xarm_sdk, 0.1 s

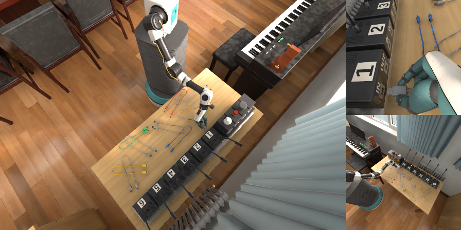R 585 -530 53, 63 -29 -72, -55 -82 -15, 5, tips 9 32 124, 16 59 126, 6 45 62, -10 43 56, -22 42 51. Base. Camera 535 -929 1199, -16 31 -94, 89 45 0
arm.set_servo_cartesian([584.9, -529.9, 53.0, -168.1, -42.3, -41.9])
arm.set_gripper_position(42)
arm.move_thumb(8.7, 32.3, 124.1)
arm.move_index(16.0, 59.1, 125.8)
arm.move_middle(6.4, 45.0, 62.5)
arm.move_ring(-10.4, 43.3, 56.0)
arm.move_little(-22.0, 41.9, 51.0)
base.move(0.0, 0.0, 0.0)

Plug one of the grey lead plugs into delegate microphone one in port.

arm.set_servo_cartesian([587.9, -530.5, 53.8, -168.1, -42.2, -43.9])
arm.set_gripper_position(0)
arm.move_thumb(11.9, 46.1, 120.3)
arm.move_index(17.9, 46.0, 121.7)
arm.move_middle(6.3, 44.7, 63.2)
arm.move_ring(-10.6, 43.5, 55.9)
arm.move_little(-21.7, 41.9, 51.0)
base.move(-0.1, -0.2, 0.0)
